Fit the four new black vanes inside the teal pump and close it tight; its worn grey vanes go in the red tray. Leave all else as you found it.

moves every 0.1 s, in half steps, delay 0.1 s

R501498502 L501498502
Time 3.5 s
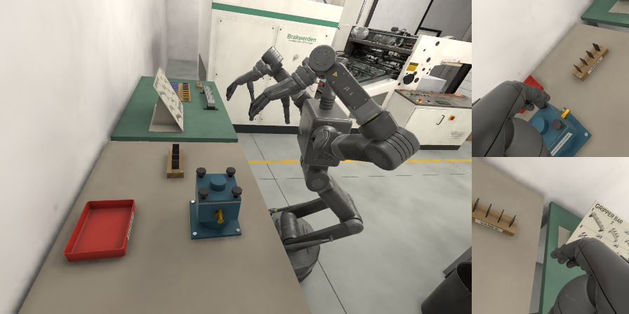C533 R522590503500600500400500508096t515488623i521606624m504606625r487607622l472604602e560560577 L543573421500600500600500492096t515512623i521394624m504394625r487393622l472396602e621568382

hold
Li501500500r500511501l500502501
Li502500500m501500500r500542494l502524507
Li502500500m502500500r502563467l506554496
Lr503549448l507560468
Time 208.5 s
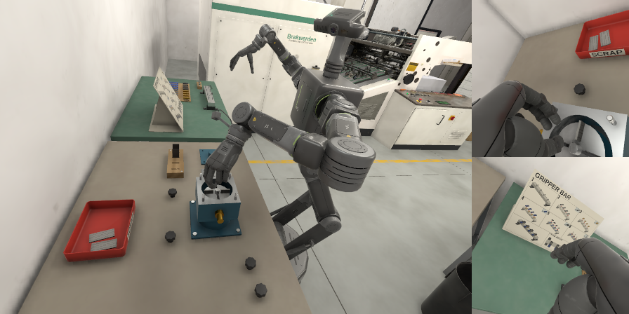C533 R521573580500600500400500501096t515488623i521606624m504606625r487607622l472604602e599565621 L504618386500600500548500588014t515467625i523439625m507439626r490460566l478461559e571565350

L487500511499414498500e417468549
L492498507499434498500e443468539
L495502504500456500500e468472525
L498510501500478500500
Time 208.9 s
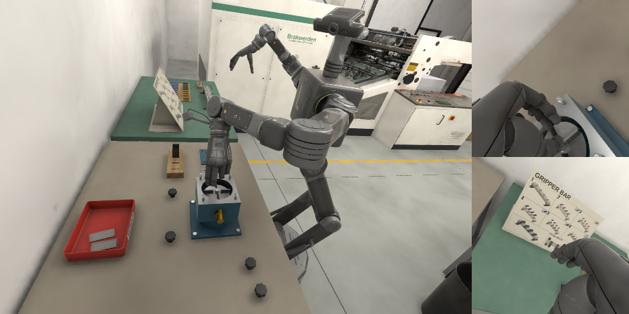C533 R521573580500600500400500501096t515488623i521606624m504606625r487607622l472604602e599564621 L501618388501600500488500599014t515467625i523439625m507439626r490460566l478461559e554560360

L500514500e492494507
L502512499500500500500e497496503
L499502498
hold
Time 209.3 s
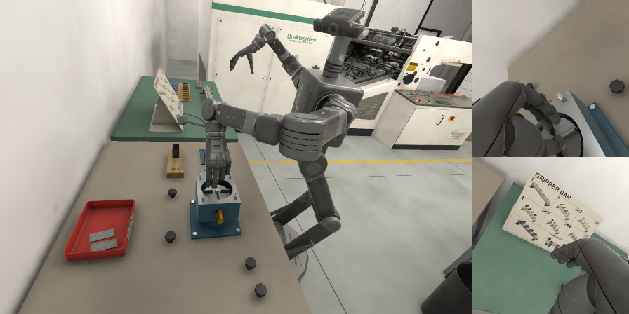C533 R521573580500600500400500501096t515488623i521606624m504606625r487607622l472604602e599564621 L501620388501600500478500598014t515467625i523439625m507439626r490460566l478461559e552558362

hold
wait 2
L502500499
L504500499
hold
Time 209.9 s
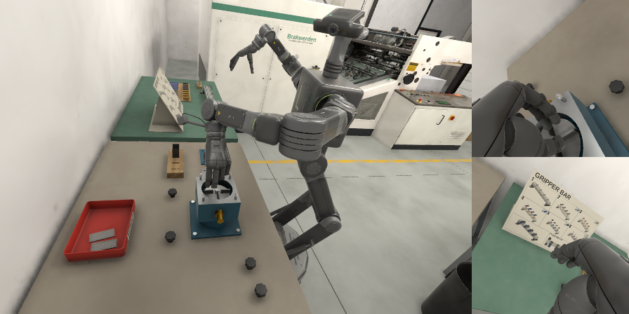C533 R521573580500600500400500501096t515488623i521606624m504606625r487607622l472604602e599565621 L501620388500600500479500598014t515467625i523439625m507439626r490460566l478461559e552558362

hold
hold
L499514498e497496503
L499528498e497492503
L499532498e495500504
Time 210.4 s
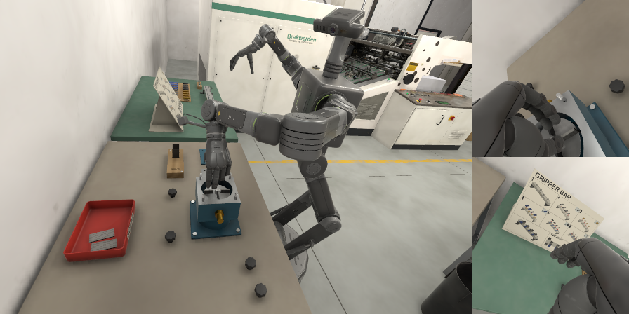C533 R521573580500600500400500501096t515488623i521606624m504606625r487607622l472604602e599565621 L501621388501600500479500598014t515467625i523439625m507439626r490460566l478461559e552558362

L499528498e496508501
L502522499e498506501
L502516499t500497500i500503500m500503500
L500508500t500495500i500505500m500506500
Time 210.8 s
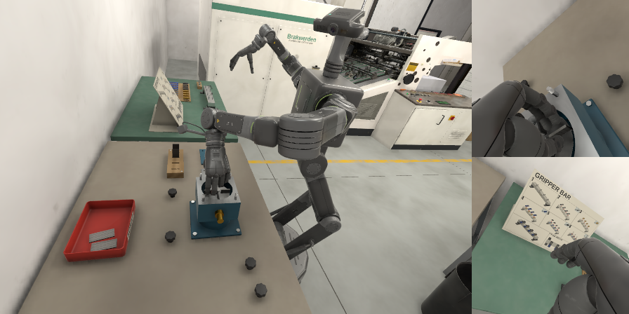C533 R521573580500600500400500501096t515488623i521606624m504606625r487607622l472604602e599565621 L501628388501600500479500598014t515467625i523439625m507439626r490460566l478461559e551558363

L500502500t500495500i500505500
Lt500495500i500505500m500506500
Lt500495500i500505500m500506500
Lt500498500i500506500m500501500
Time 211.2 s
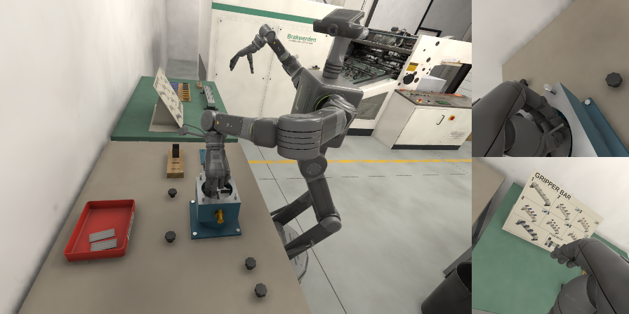C533 R521573580500600500400500501096t515488623i521606624m504606625r487607622l472604602e599565621 L501629388500600500479500598003t515462625i524444626m507445626r490460566l478461559e550559363

Lt500495498i500502499m499502498
L500496500t501491496i499503498m499504497r500500497l500499498
L500488500t501490496m499505497l501500497
L499474498t501490497i499504498m500506498r500500497l501499497
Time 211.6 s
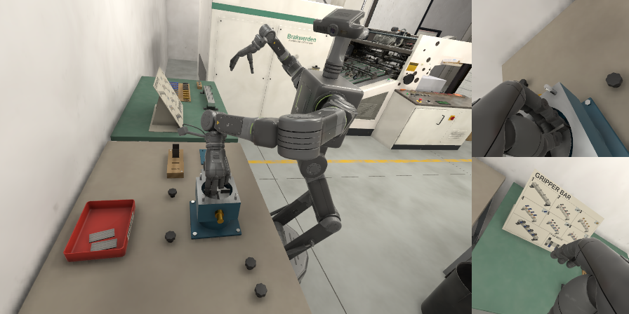C533 R521573580500600500400500501096t515488623i521606624m504606625r487607622l472604602e599565621 L501629388501600500479500598000t515461625i524446626m506446626r490460565l478461559e550559363

L501462497i499505498r500500497l501499498
L502450499r500500497l501500498e508476498
L500442500r500500497l500500498e508464500
L500442500e507462502
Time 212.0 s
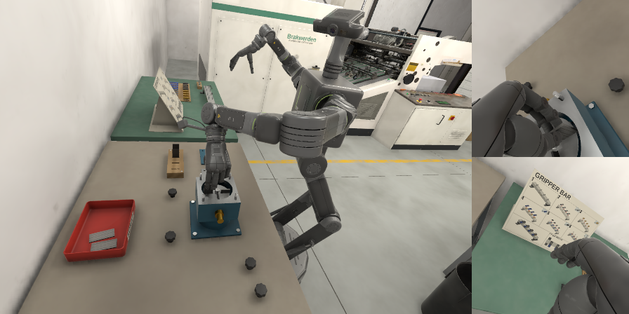C533 R521573580500600500400500501096t515488623i521606624m504606625r487607622l472604602e599565621 L501621388500600500479500598000t515461624i524446625m507446626r490460561l479460555e552556362

L500450500r500499497l500500498e508462504
L500460500e506468505
L502470499l500499498e505478503
Lr499499498
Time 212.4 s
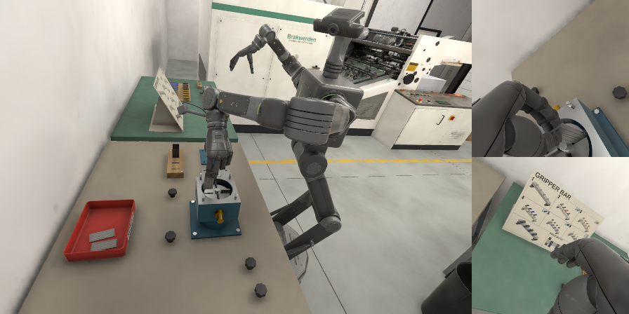C533 R521573580500600500400500501096t515488623i521606624m504606625r487607622l472604602e599565621 L501611388500600500479500598000t515461625i524446625m507446626r491459558l479460553e553548363

L501496497
hold
Lr500498499l500499499
L497496499500502500500
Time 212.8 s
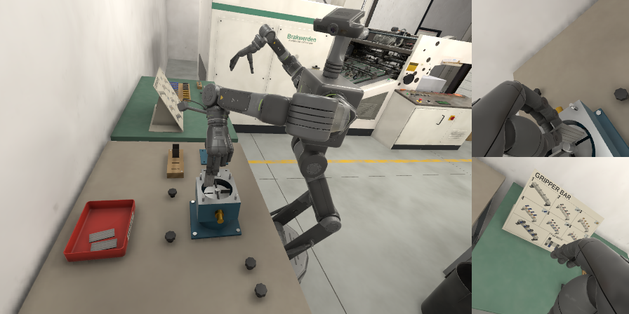C533 R521573580500600500400500501096t515488623i521606624m504606625r487607622l472604602e599564621 L501609388501600500479500598000t515461625i524446625m507446626r490458556l478459552e554547363

L486488496500508500500
L468482491501516502500
L438484484501532502500
L411492476500546500500
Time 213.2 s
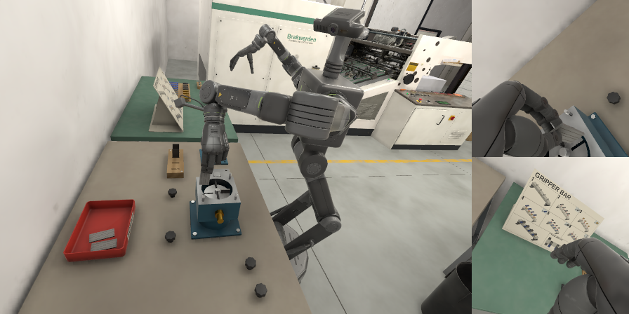C533 R521573580500600500400500501096t515488623i521606624m504606625r487607622l472604602e599564621 L496606386500600500488500599000t515461625i524446625m507446626r490457556l478458551e553546363

L390498470500556500500e480496517
L378500465500564500500e480500517
L373500464497566503500e476506518
L374506466492566507500e472516519
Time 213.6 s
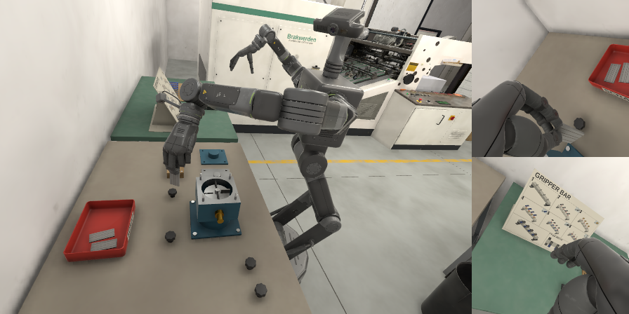C533 R521573580500600500400500501096t515488623i521606624m504606625r487607622l472604602e599565621 L472606380501600500530499595000t515461625i524446625m507446626r490457556l478458551e549546367

L375522468483568514500e471522520
L377546468479568519500
L381568468476564524500
L387588468478562530500
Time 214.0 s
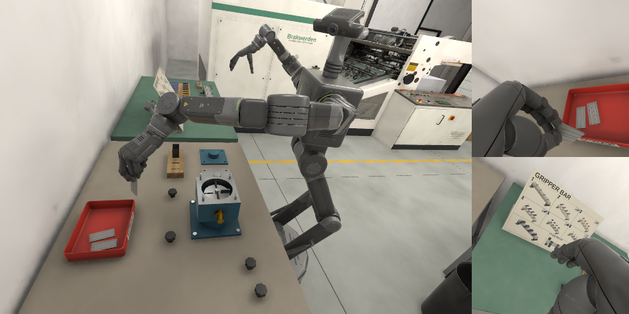C533 R521573580500600500400500501096t515488623i521606624m504606625r487607622l472604602e599565621 L444613373490599490571514569000t515461625i524446625m507446626r490457556l478458551e543551371

L410590474484552528500e471572520
Re498500501 L435582481488538523500e474564525
L463558491494522514500
L486536496498510507500
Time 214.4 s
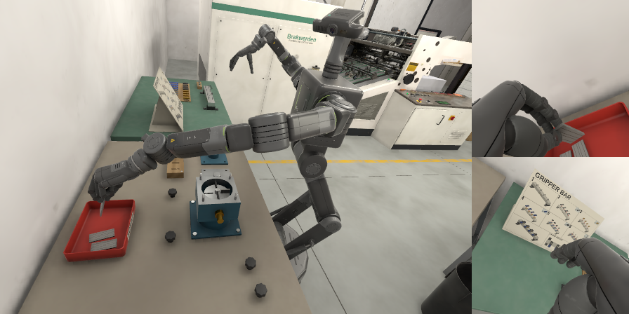C533 R521573579500600500400500501096t515488623i521606624m504606625r487607622l472604602e599565621 L426631367470594485586534539000t515461625i524446625m507446626r490457556l478458551e536565376

hold
L502502499
hold
L502500499
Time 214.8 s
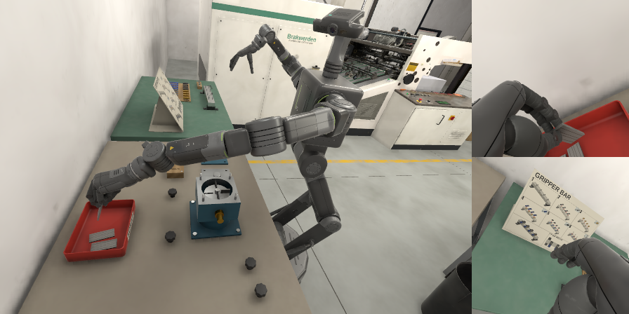C533 R521573580500600500400500501096t515488623i521606624m504606625r487607622l472604602e599565621 L425634367468594486586535537000t515461625i524446625m507446626r490457556l478458551e535569378

L502502499
L502514499501500502500
L502526499
L502538499
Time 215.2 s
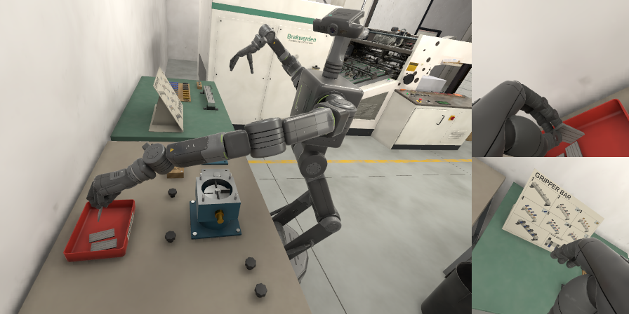C533 R521573580500600500400500501096t515488623i521606624m504606625r487607622l472604602e599565621 L425636367467593486586536537000t515461625i524446625m507446626r490457556l478458551e535570378

L502540499498498501500
L502534499
L502526499
L502516499501500502500
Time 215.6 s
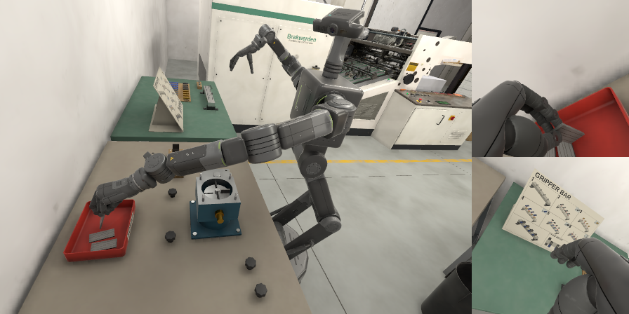C533 R521573580500600500400500501096t515488623i521606624m504606625r487607622l472604602e599565621 L425644367467593485585536538000t515461625i524446625m507446626r490457556l478458551e534576380

L502508499t501493498i499503499m499504498
L502502499t500498499i500501499m500501499
L502500499t500501500i500499500m500499500
Lt500501500i500499500m500499500
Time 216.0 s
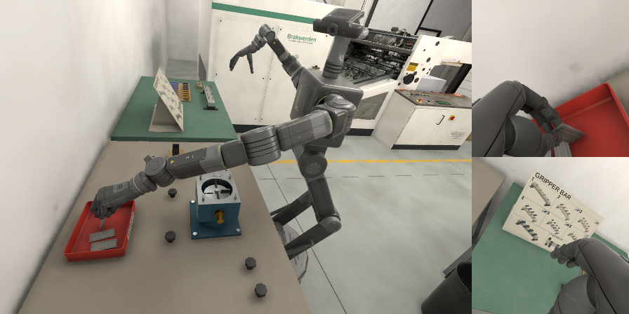C533 R521573580500600500400500501096t515488623i521606624m504606625r487607622l472604602e599565621 L425646367466593485585537538001t515462625i524445625m507446626r490457556l478458551e534578381

Lt500502500i500498500m500498500
Lt500502500i500497500m500497500
Lt500505500i500494500m500493500r500501501l500501501
Lt500506500i500494500m500493500r500501502
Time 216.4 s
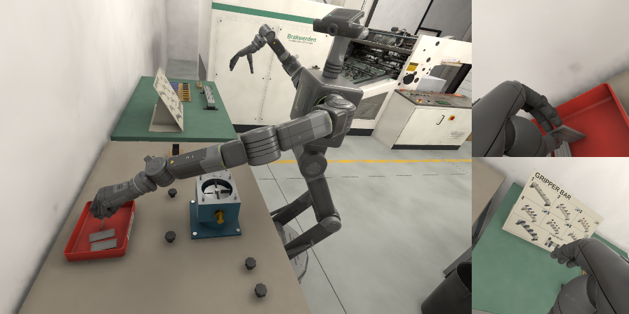C533 R521573580500600500400500501096t515488623i521606624m504606625r487607622l472604602e599565621 L425647367466593485585537538007t515464625i524442625m507443626r490457556l478458551e534578381

Lr500502506l501502505
Lr500501504l501501503
Lm500500499r500503504l501501506
Lr500501505
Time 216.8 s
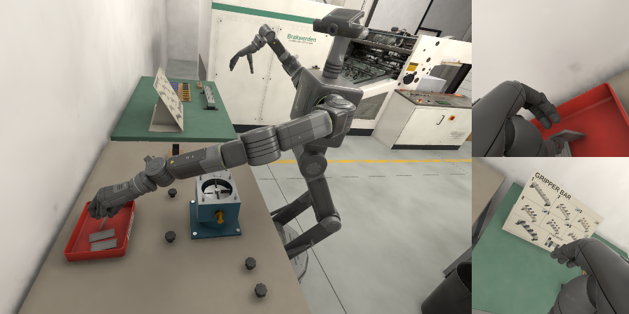C533 R521573580500600500400500501096t515488623i521606624m504606625r487607622l472604602e599565621 L425647367466593485585537538018t515469625i524437625m507437626r490459561l478460555e534578381

Ll500501504
Lr500499503
hold
hold
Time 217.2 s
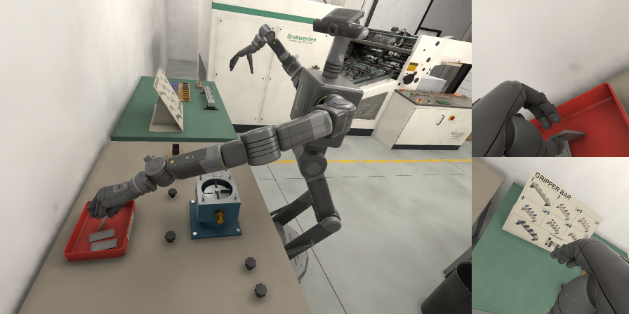C533 R521573580500600500400500501096t515488623i521606624m504606625r487607622l472604602e599565621 L425646367466593485585537538018t515470625i524437625m507437625r490460566l478461559e534578381

hold
hold
L503496501
hold
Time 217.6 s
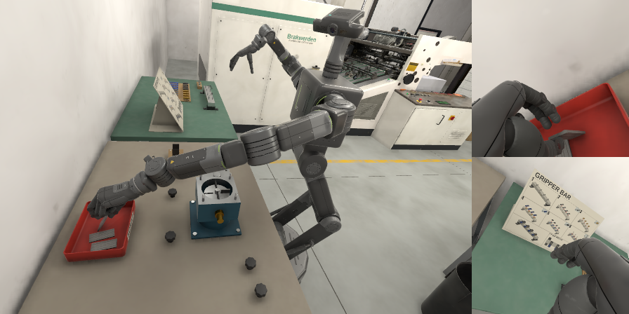C533 R521573580500600500400500501096t515488623i521606624m504606625r487607622l472604602e599565621 L425646367466593485585537538018t515470625i524437625m507437625r490460566l478461560e534578381

hold
hold
hold
hold
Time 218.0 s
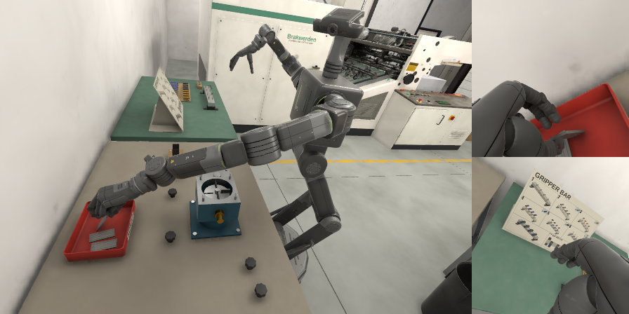C533 R521573580500600500400500501096t515488623i521606624m504606625r487607622l472604602e599565621 L425646367466593485585537538018t515470625i524437625m507437625r490460566l478461560e534578381

hold
hold
hold
hold
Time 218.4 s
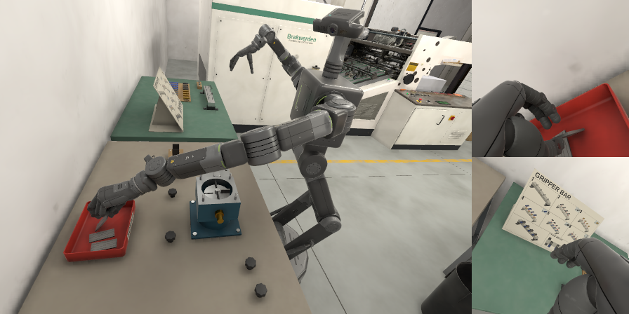C533 R521573580500600500400500501096t515488623i521606624m504606625r487607622l472604602e599565621 L425646367466593485585537538018t515470625i524437625m507437625r490460566l478461560e534578381

hold
hold
hold
L502486499
L502470499e504476492
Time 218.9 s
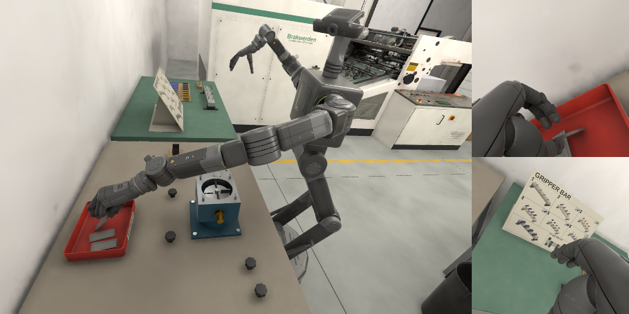C533 R521573580500600500400500501096t515488623i521606624m504606625r487607622l472604602e599565621 L425646367466593485585537538018t515470625i524437625m507437625r490460566l478461560e534578381

L504452507501504497500e506462486
L509444520503512495500t500499500e510452480
L519456547503526489500t500494499i499502500m500502500r500500499l501500499
L525474574505540484500t500499500i500501500m500501500r500500501l501500500e514466479
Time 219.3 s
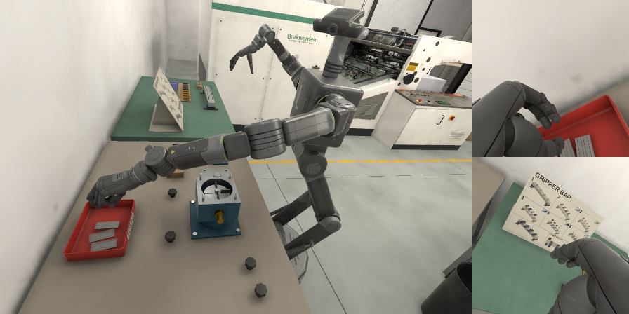C533 R521573580500600500400500501096t515488623i521606624m504606625r487607622l472604602e599564621 L426637371468594488588534533017t515469625i524437625m507437625r490460566l478461560e535571378

L529490592504548480500i500501500
L529494600504552478500r500500501
L530496608500556475500
L533498618498560473500
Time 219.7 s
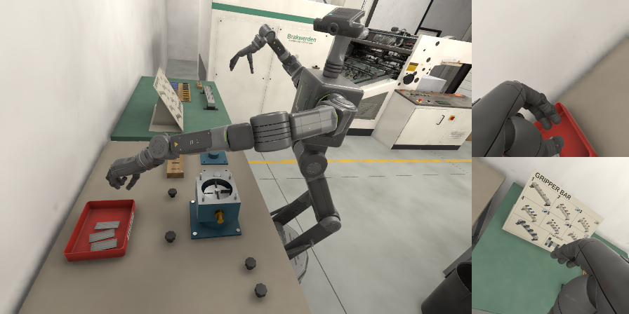C533 R521573580500600500400500501096t515488623i521606624m504606625r487607622l472604602e599564621 L432635391481598500598519500015t515468625i524439625m507438625r490460566l479461560e537564375

L535498625497564476500
L538498628494566481500
L541498630494568487500e479514532
L541498630498566492500e478512536
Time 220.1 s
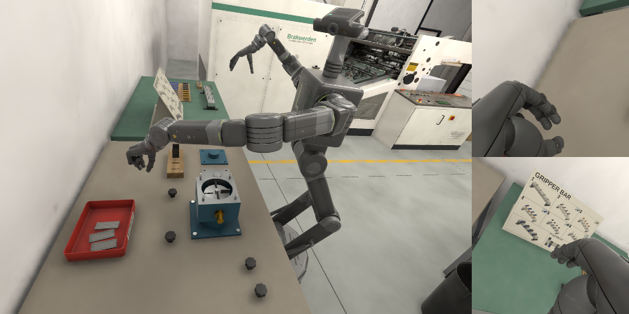C533 R521573580500600500400500501096t515488623i521606624m504606625r487607622l472604602e599564621 L440635419498600501589503454015t515468625i524439625m507438625r490460566l479461560e534567380

L540498628499566496500e477520541
L540498628500566500500e473522548
L541502623500564500500e470524558
L537498618500562500500e469520568
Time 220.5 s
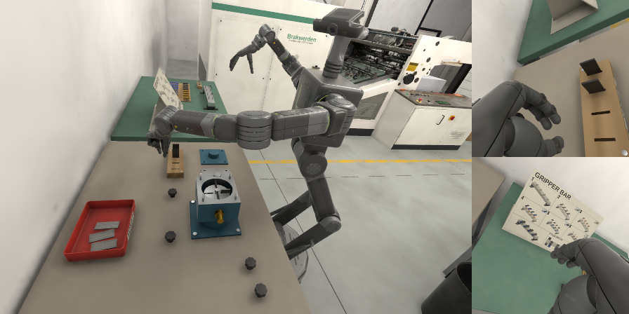C533 R521573580500600500400500501096t515488623i521606624m504606625r487607622l472604602e599564621 L449635447500600500556500417015t515468625i524439625m507438625r490460566l479461560e528571389

L534498602502554499500e476518564
L525498572502538499500e483512552
L518504543500524500500
L509512516
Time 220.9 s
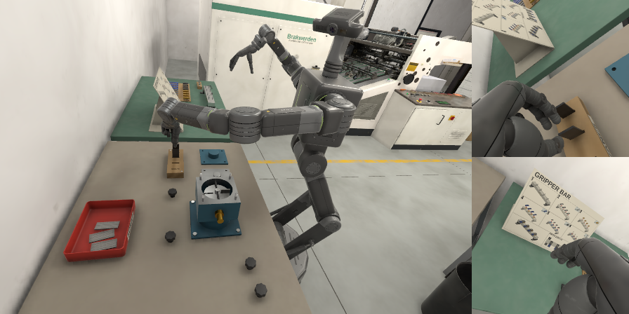C533 R521573580500600500400500501096t515488623i521606624m504606625r487607622l472604602e599565621 L455635467500600500524500403015t515468625i524439625m507438625r490460566l479461560e523574402

L503514501
hold
hold
hold
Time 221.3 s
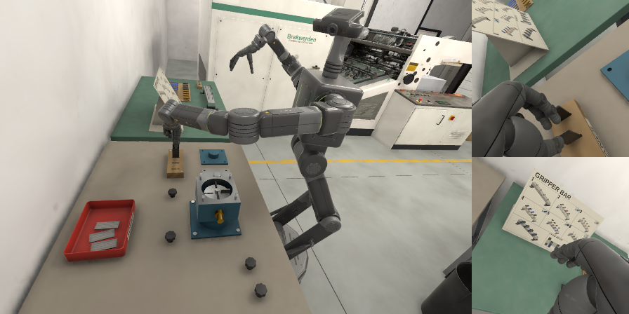C533 R521573580500600500400500501096t515488623i521606624m504606625r487607622l472604602e599564621 L455637468500600500522500402015t515468625i524439625m507438625r490460566l479461560e522576404

L502510499500502500500
L504522499
L503526497
L501522496501500502500
